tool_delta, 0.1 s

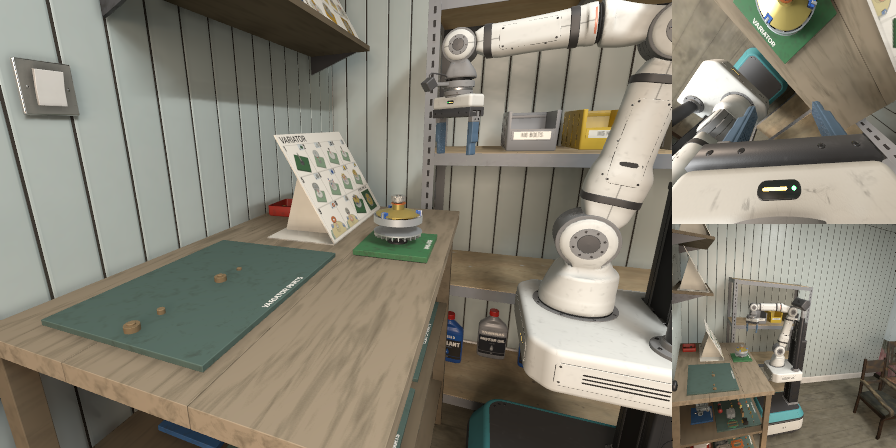R 285 56 869, 1 100 0, -51 1 86, 80. Base. Camera 1117, -1 26 97, 100 2 0

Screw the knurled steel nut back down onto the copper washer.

done
